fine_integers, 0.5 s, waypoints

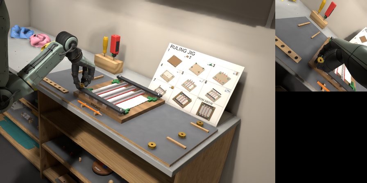R 459 23 840, -2 0 -100, 99 15 -2, 21, tips 19 37 149, 30 77 150, 8 77 150, -13 49 73. Base. Camera -349 -937 1406, 72 55 -42, 64 -75 12
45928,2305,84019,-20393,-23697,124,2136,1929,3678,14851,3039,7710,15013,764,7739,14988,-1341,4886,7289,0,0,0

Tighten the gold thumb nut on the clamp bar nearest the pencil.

45982,2351,84011,-27166,-15431,89,648,2041,4733,14604,2954,7199,14877,786,7128,14763,-1345,5067,6847,16,0,1
